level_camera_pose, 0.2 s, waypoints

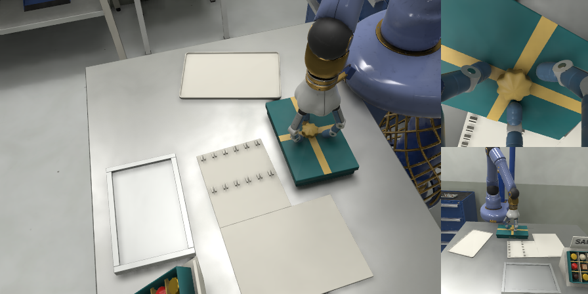R 160 708 543, -1 100 -1, 15 -1 -99, 52, tips 0 -35 146, 29 17 146, -29 17 146. Camera 1657, -5 82 58, 100 6 0
R540677386499600499515499401052t500500500i500500500m500500500

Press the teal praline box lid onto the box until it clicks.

R540677386499600499515499401034t500510498i488493497m513493496
